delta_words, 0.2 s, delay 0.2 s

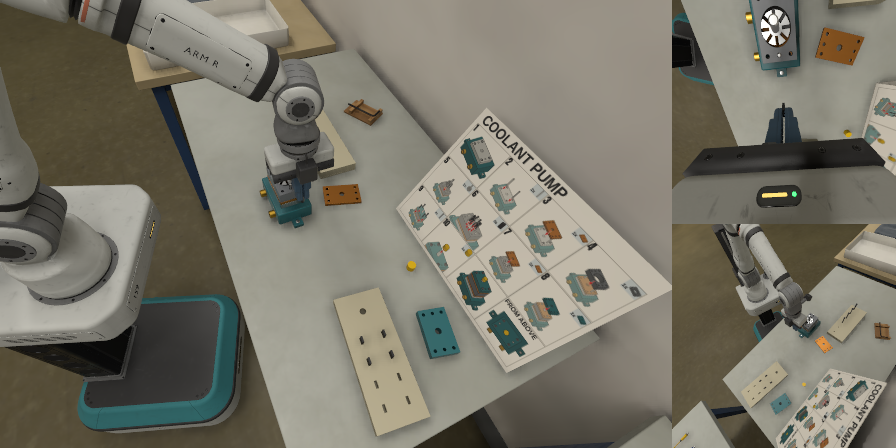R -37 532 432, 1 100 0, 92 -1 40, 3. Base. Camera 693, 5 83 56, 100 -5 0

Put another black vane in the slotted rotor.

R left 36 down 19 away 78 ccw 1 close 3 B500500500
